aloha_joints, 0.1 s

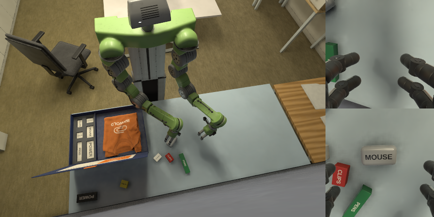R joints -42 3 35 66 132 131 41, 414 97 166, 0 0 -100, -68 73 0, 118, tips 18 -67 146, 18 67 147, -18 67 146, -18 -67 147. L joints 24 -10 46 74 62 -139 -43, 460 331 195, 7 -12 -99, -25 96 -13, 54, tips 18 35 147, 18 -35 147, -18 -35 147, -18 35 147. Torso joints 832. Base. Camera 766 -78 1459, -41 10 -91, 19 98 2
[0.423, -0.181, 0.804, 1.288, 1.076, -2.428, -0.756, 0.43, 0.018, 0.035, 0.147, 0.018, -0.035, 0.147, -0.018, -0.035, 0.147, -0.018, 0.035, 0.147, -0.725, 0.047, 0.610, 1.159, 2.307, 2.289, 0.712, 0.94, 0.018, -0.067, 0.146, 0.018, 0.067, 0.147, -0.018, 0.067, 0.146, -0.018, -0.067, 0.147, 0.832, 0.000, 0.000, 0.000]

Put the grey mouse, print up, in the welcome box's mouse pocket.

[0.421, -0.184, 0.814, 1.281, 1.074, -2.425, -0.756, 0.43, 0.018, 0.034, 0.146, 0.018, -0.035, 0.146, -0.018, -0.035, 0.146, -0.018, 0.035, 0.146, -0.725, 0.042, 0.619, 1.158, 2.305, 2.292, 0.711, 0.94, 0.018, -0.067, 0.146, 0.018, 0.067, 0.147, -0.018, 0.067, 0.146, -0.018, -0.067, 0.147, 0.805, 0.000, 0.000, 0.000]
